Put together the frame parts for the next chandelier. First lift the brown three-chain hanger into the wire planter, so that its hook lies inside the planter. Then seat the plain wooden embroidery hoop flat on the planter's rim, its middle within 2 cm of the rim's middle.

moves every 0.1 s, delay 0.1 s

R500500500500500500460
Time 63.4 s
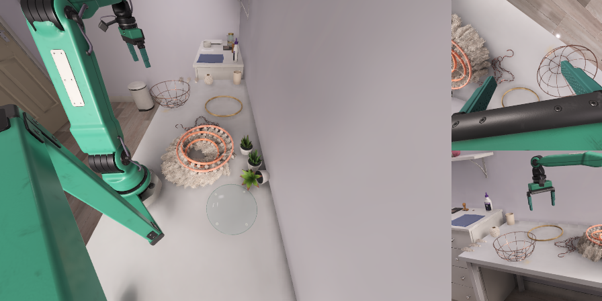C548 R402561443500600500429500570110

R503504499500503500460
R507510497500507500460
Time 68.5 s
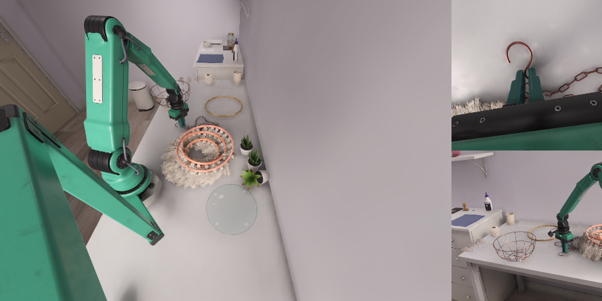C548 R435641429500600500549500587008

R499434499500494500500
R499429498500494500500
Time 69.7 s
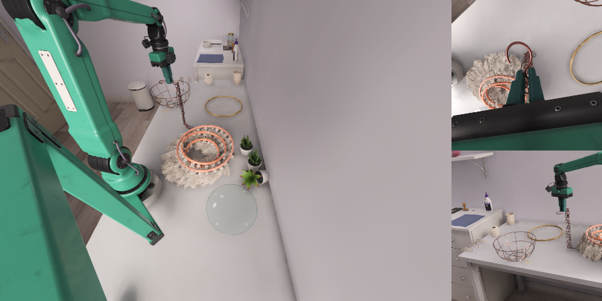C548 R434574428500600500531500595008

R491427512501492500500
R488430519503492499500
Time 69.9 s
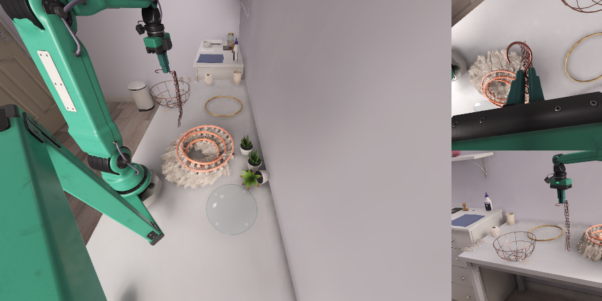C548 R433562428500600500527500596008

R482435529507491498500
R477442538512491498500
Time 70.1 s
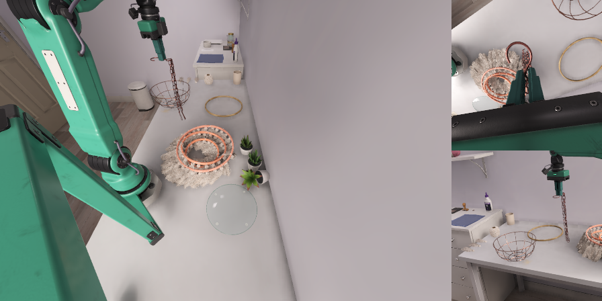C548 R432551431500600502523498597008

R471452548516491498500
R467461557518491498500
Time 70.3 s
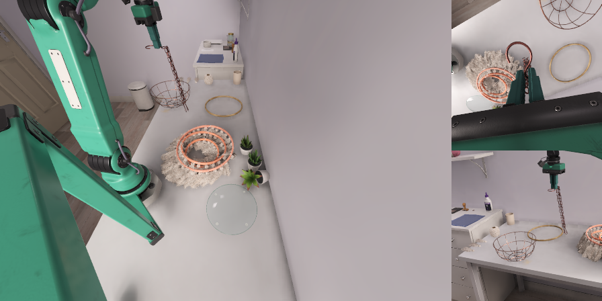C548 R428541437501600508518492598008

R464473563519491498500
R462482567520492499500
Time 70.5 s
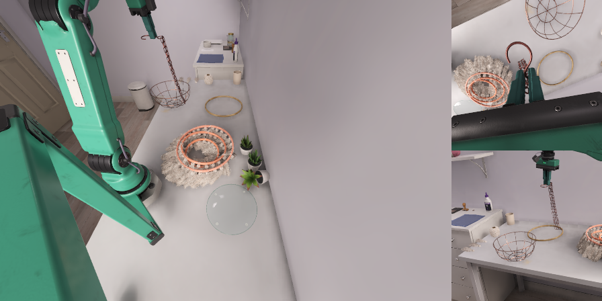C548 R423535446502598518513482598008

R460491569520492499500
R460496569520493500500
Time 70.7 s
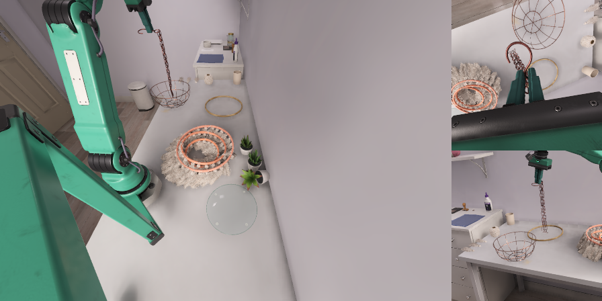C548 R417533457502596528508472596008

R462499565519493500500
R466500559517494501500
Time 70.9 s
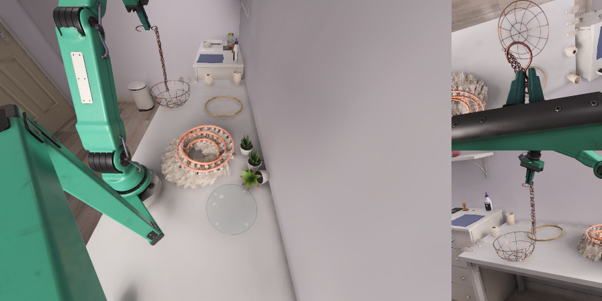C548 R411532468501593538504462593008

R473500548513496501500
R479500536509497501500
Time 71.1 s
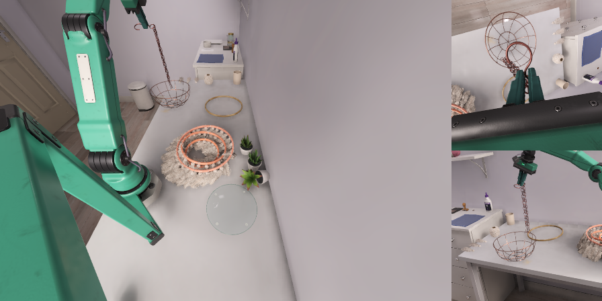C548 R406532477499589546501454589008

R487500521505498500500
R493500511
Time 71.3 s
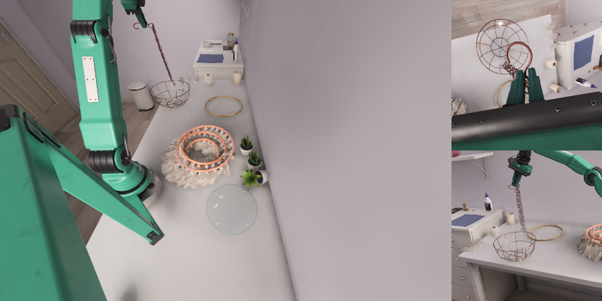C548 R403532482498587550500450587008

hold
hold
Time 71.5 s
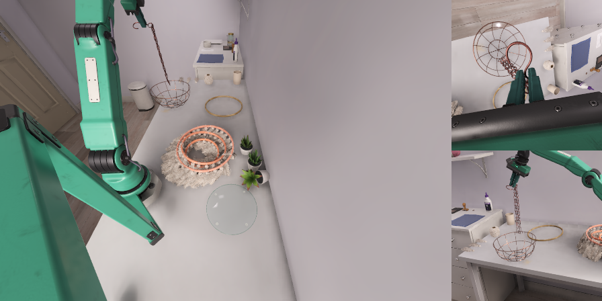C548 R402532484498586551499449586008

hold
hold
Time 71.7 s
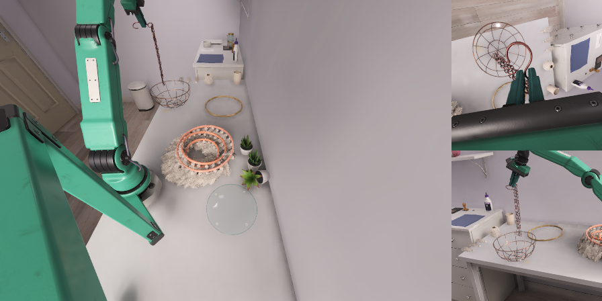C548 R402532484498586551499449586008

hold
hold
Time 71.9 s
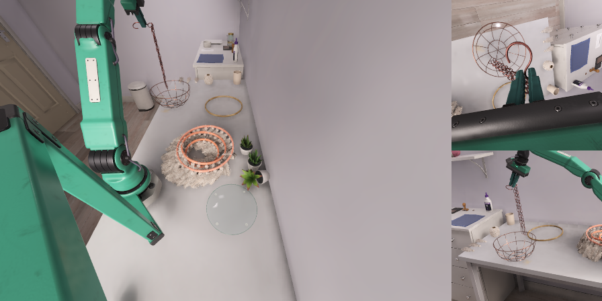C548 R402532484498586551499449586008

R499511503499500500500
R498524506497500500500
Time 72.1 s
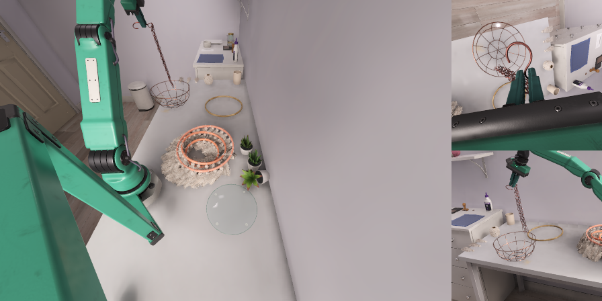C548 R402532484498586551499449586008

R496542511494500500500
R495555514491500500500
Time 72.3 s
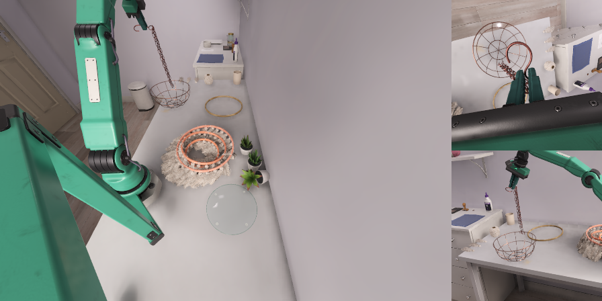C548 R401536485498587550499450587008

R494564517490500500500
R493569518489500500500
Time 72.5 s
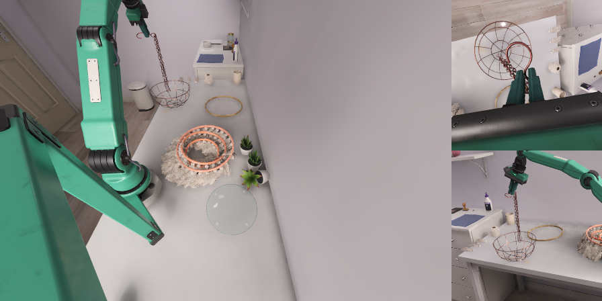C548 R401545488498589545499455589008

R492570519490500500500
R490571520492500500500
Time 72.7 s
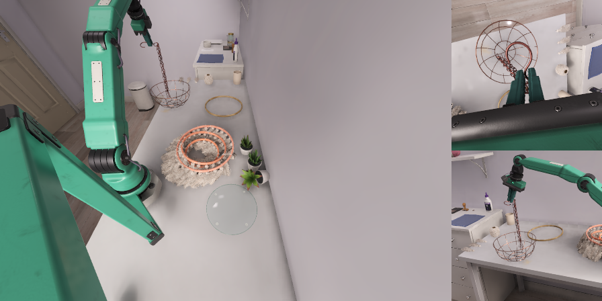C548 R400556490498592540499460592008

R489569520493500500500
R489569520494500500500
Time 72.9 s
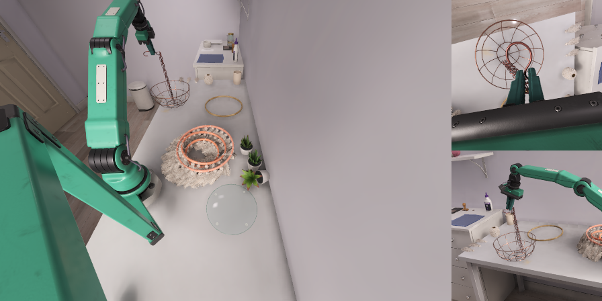C548 R398567494498593536499464593008

R490568517494500500500
R491569513493500500500
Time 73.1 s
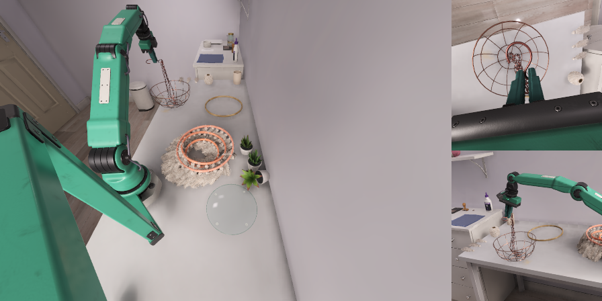C548 R396578497498595532499468595008

R493567507492499499500
R494565501491499499500
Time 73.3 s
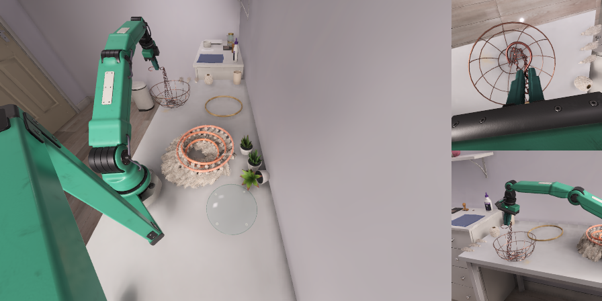C548 R395589499498596529499471596008

R498562498491500499500
R501560496492500499500
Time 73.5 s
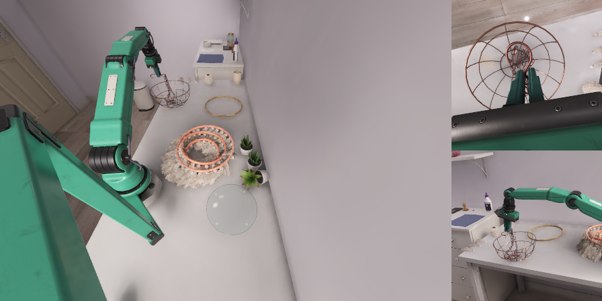C548 R394599499498597524499476597008

R507556497493500499500
R511552497493500499500
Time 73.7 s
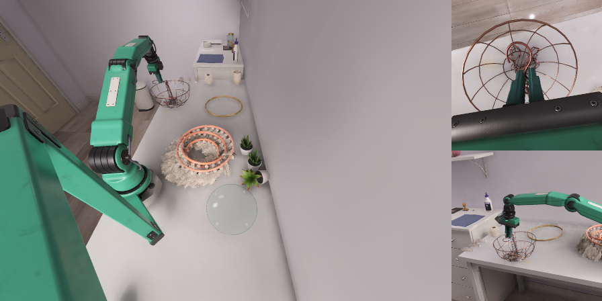C548 R394608499498598520499480598008

R515546498494500499500
R517541499
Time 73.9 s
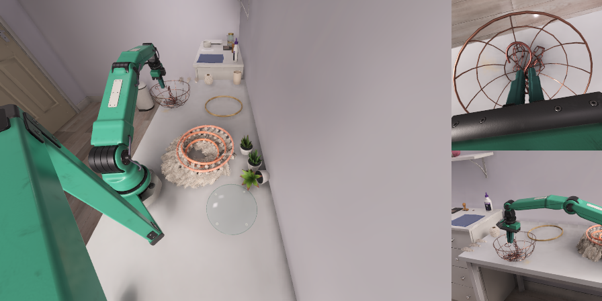C548 R396616498499599516499484599008

R517537500497500499500
R516534500497500499500
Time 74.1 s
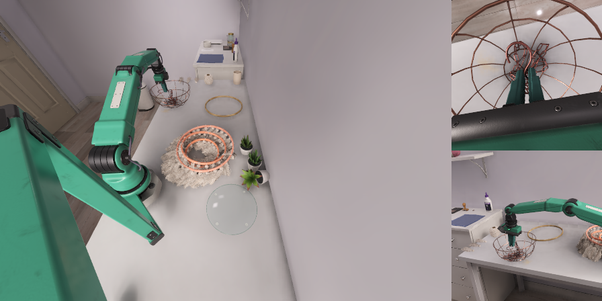C548 R399623498499599514499486599008

R515531501
R514528501
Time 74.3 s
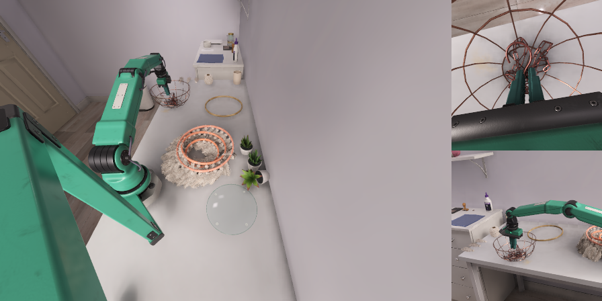C548 R401628498499599512498488599008

R513525501
R511521500
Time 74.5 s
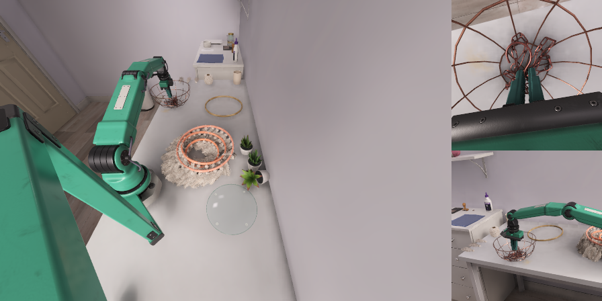C548 R403633498500599511498489599008

R507514500499500500500
hold
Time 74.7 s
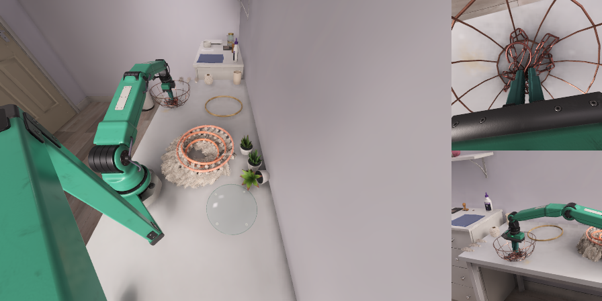C548 R405636498500599511498489599008

hold
R501501500
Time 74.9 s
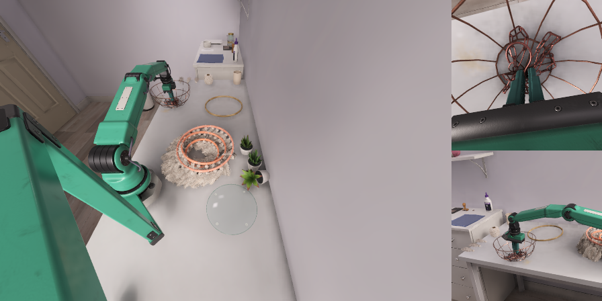C548 R406637498500599511498489599008

hold
hold
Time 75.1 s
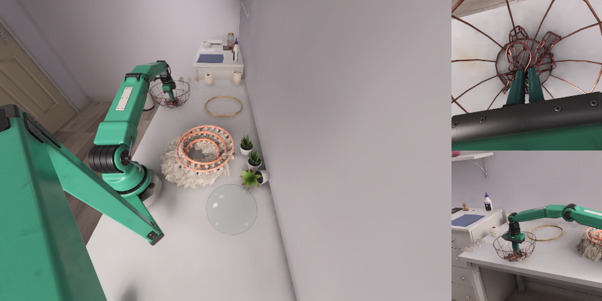C548 R406637498500599510498489599008

R500500500500500500522
hold
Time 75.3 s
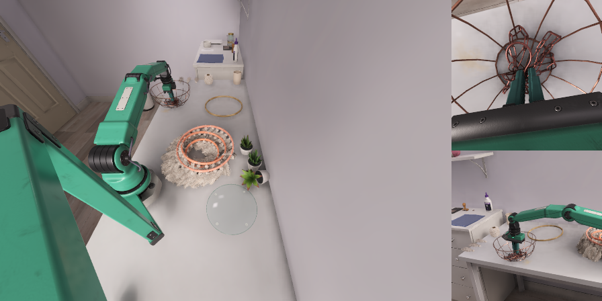C548 R406637498500599510498490599008

hold
hold
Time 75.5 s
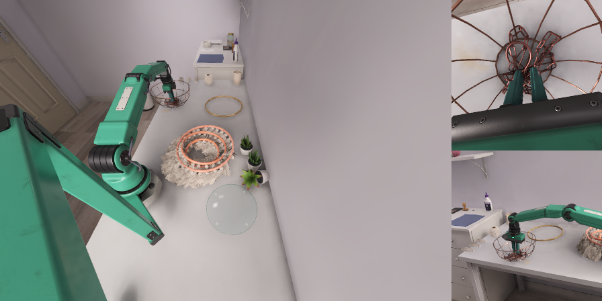C548 R406637498500599510498490599024

hold
hold
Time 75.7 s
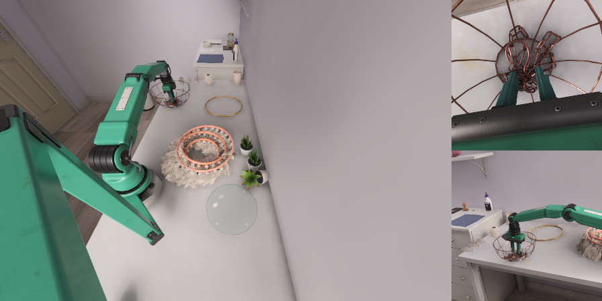C548 R406637498500599510498490599030

hold
hold
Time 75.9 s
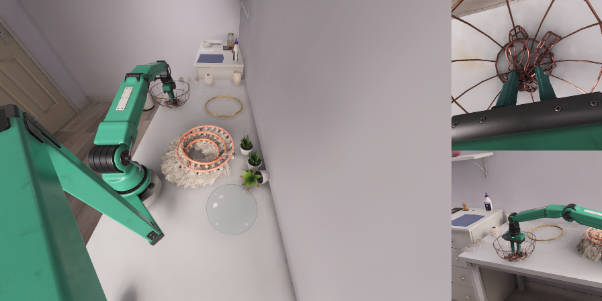C548 R406637498500599510498490599030

R500487498
R500473497499500500500
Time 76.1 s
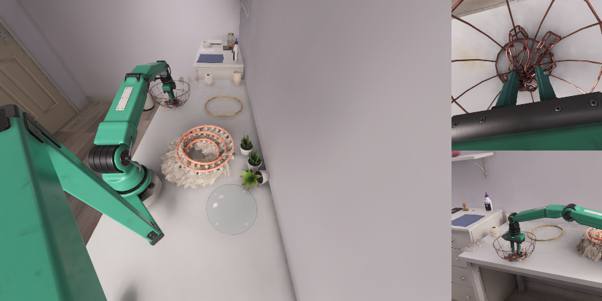C548 R406637498500599510498490599030

R502454494
R505443491498501500500
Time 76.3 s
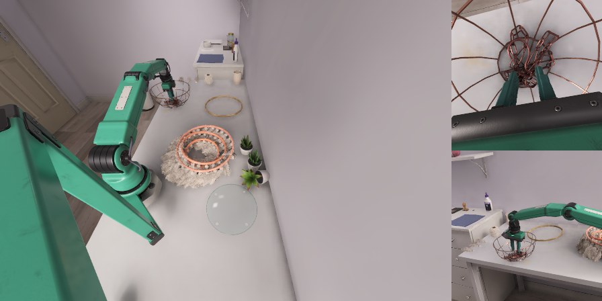C548 R406633498500599510498490599030

R513436487497503500500
R523438482495505500500
